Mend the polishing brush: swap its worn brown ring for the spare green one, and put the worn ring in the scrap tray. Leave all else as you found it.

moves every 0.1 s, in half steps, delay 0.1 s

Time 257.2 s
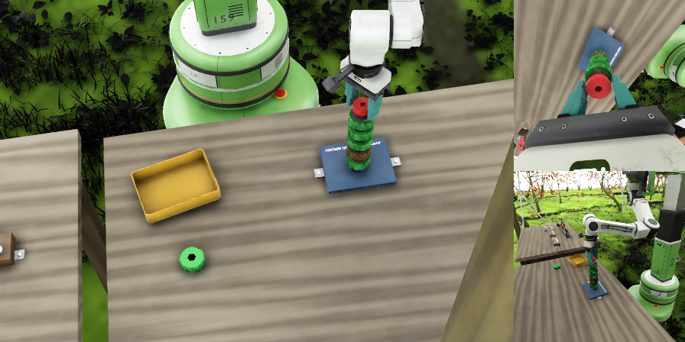C556 R541826503500600500444500583047e555779584

R500500500500612500500
R501500502500612500500
R499500503501612502500e508474499
R500498500501612502500
R500498500500612500500
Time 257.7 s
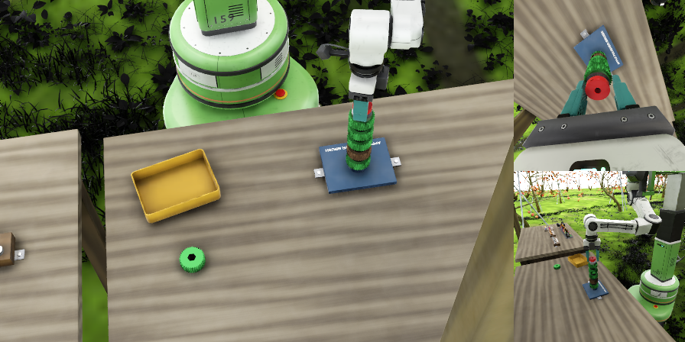C556 R541826503500600500544500590047e557772584

R500500500500612500500e505478496
R500500500500612500500
R500498500500612500500
R498500501500612500500e504482501
R498498501500612500500
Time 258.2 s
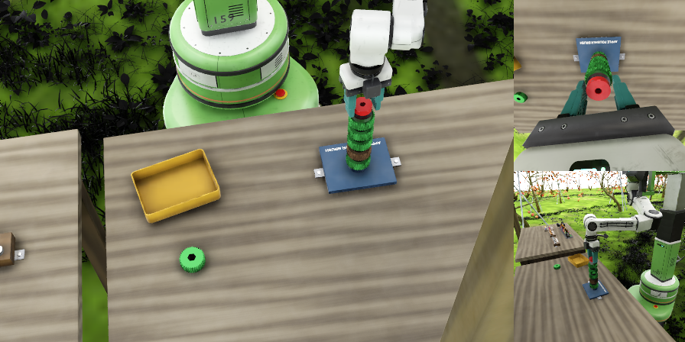C556 R541826503500600500600500508047e558767584

R500498500500612500500
R500500500500612500500e503482497
R500498500500610500500
R500498500500612500500
R500500500500612500500e503488501
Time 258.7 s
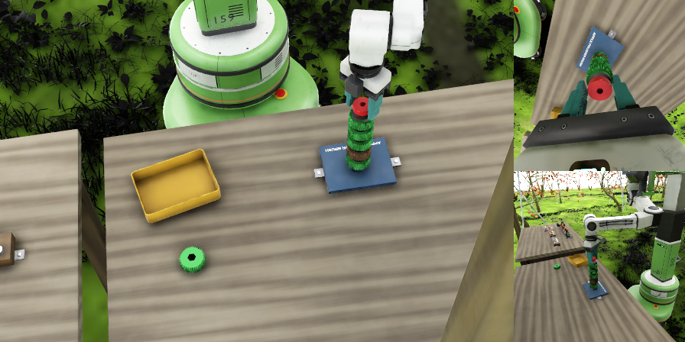C556 R541826503500600501558500418047e559763583

R500500500500612500500
R500498500500612500500
R500500500500612500500e502486499
R501500502500612500500
R498498501501612502500
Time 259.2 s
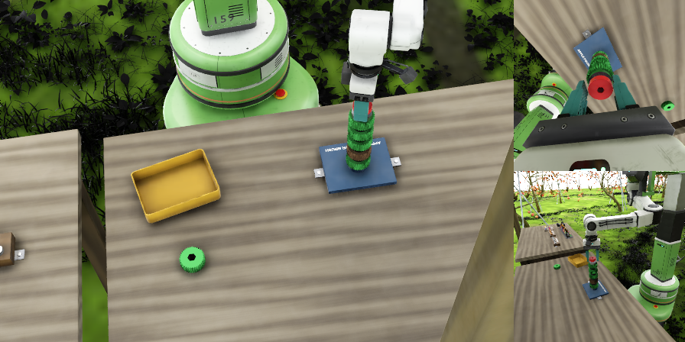C556 R541826503501600500459500409047e560760583

R498500501501612502500
R500500500500612500500
R501500502500604500500
R500498500500566500500
hold
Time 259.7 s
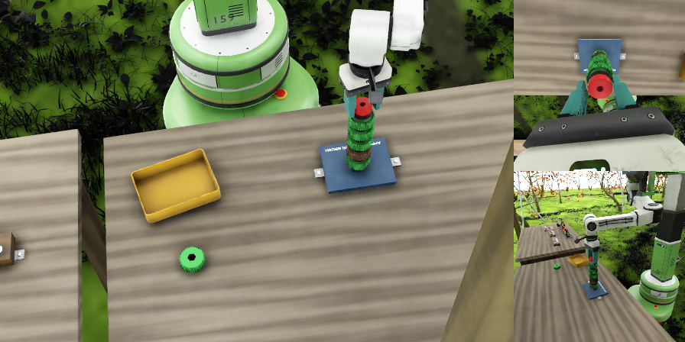C556 R541826503500600500401500483047e560760583

hold
R500500500500500500485
hold
hold
hold
hold
